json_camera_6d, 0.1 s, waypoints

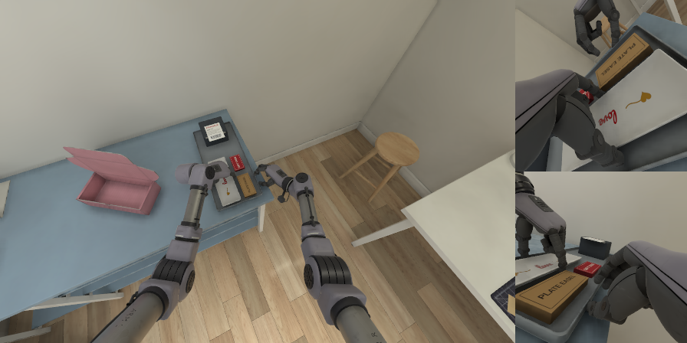R 6 29 868, -63 21 75, -36 -93 -4, 29, tips 16 24 125, 22 68 125, 5 68 125, -11 40 66, -27 38 59. L -156 35 870, -9 31 95, -87 43 -22, 59, tips 15 3 124, 25 -98 125, 5 -43 74, -11 -40 67, -27 -38 60. Base. Camera 794, 0 -50 -87
{"right": {"position": [0.006, 0.029, 0.868], "rotation": [-0.685, 0.297, -0.665, -0.363, -0.931, -0.041], "gripper": 0.029, "thumb": [0.016, 0.024, 0.125], "index": [0.022, 0.068, 0.125], "middle": [0.005, 0.068, 0.125], "ring": [-0.011, 0.040, 0.066], "little": [-0.027, 0.038, 0.059]}, "left": {"position": [-0.156, 0.035, 0.870], "rotation": [0.477, 0.848, -0.231, -0.875, 0.432, -0.219], "gripper": 0.059, "thumb": [0.015, 0.003, 0.124], "index": [0.025, -0.098, 0.125], "middle": [0.005, -0.043, 0.074], "ring": [-0.011, -0.040, 0.067], "little": [-0.027, -0.038, 0.060]}, "base": [0.000, 0.000, 0.000]}

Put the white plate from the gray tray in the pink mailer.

{"right": {"position": [0.003, 0.029, 0.867], "rotation": [-0.682, 0.292, -0.670, -0.358, -0.933, -0.041], "gripper": 0.027, "thumb": [0.019, 0.028, 0.125], "index": [0.022, 0.068, 0.125], "middle": [0.005, 0.069, 0.124], "ring": [-0.011, 0.040, 0.066], "little": [-0.027, 0.038, 0.058]}, "left": {"position": [-0.157, 0.037, 0.872], "rotation": [0.468, 0.853, -0.232, -0.879, 0.423, -0.220], "gripper": 0.060, "thumb": [0.015, 0.005, 0.124], "index": [0.025, -0.097, 0.126], "middle": [0.005, -0.044, 0.075], "ring": [-0.011, -0.039, 0.066], "little": [-0.027, -0.038, 0.059]}, "base": [0.000, 0.000, 0.000]}
